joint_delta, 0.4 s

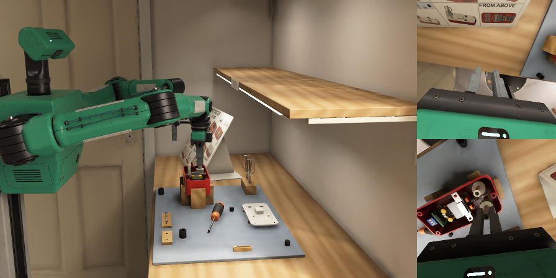R joints 102 -6 -101 72 -74 82 -96, 570 166 133, -1 1 -100, 15 99 1, 12. L joints 115 76 -105 120 -80 96 -132, 462 398 178, -1 0 -100, 9 -100 0, 22. Torso joints 606. Base. Camera 595 -1499 577, 0 98 -21, 100 -1 -1

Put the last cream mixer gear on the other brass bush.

R497500498501498497501488
